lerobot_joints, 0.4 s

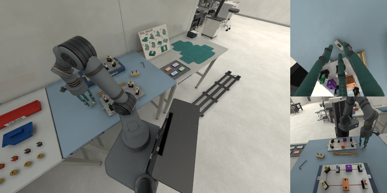R joints 44 -45 21 112 -14 56 88, 504 -106 51, 0 1 -100, 97 -23 0, 41. Torso joints 702. Base. Camera -32 101 666, 22 -54 -81, -92 -38 0
{"j1.pos": 44.2, "j2.pos": -44.6, "j3.pos": 20.5, "j4.pos": 111.5, "j5.pos": -14.3, "j6.pos": 55.7, "j7.pos": 88.3, "grip.pos": 32, "t1.pos": 702.1, "forward.pos": 0.0, "left.pos": 0.0, "turn_left.pos": 0.0}

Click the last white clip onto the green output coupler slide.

{"j1.pos": 47.7, "j2.pos": -49.8, "j3.pos": 24.3, "j4.pos": 112.5, "j5.pos": -13.3, "j6.pos": 49.9, "j7.pos": 92.7, "grip.pos": 32, "t1.pos": 702.8, "forward.pos": 0.0, "left.pos": 0.0, "turn_left.pos": 0.0}
